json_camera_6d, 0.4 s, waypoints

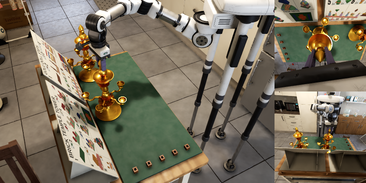R -168 -118 1135, 0 71 71, -59 -57 57, 29. Base. Camera 1058, -1 -71 -71
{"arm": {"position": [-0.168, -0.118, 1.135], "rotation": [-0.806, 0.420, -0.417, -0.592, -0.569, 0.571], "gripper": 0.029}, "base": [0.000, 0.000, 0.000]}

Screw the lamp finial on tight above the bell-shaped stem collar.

{"arm": {"position": [-0.167, -0.119, 1.136], "rotation": [-0.973, -0.153, 0.174, 0.231, -0.687, 0.689], "gripper": 0.000}, "base": [0.000, 0.000, 0.000]}
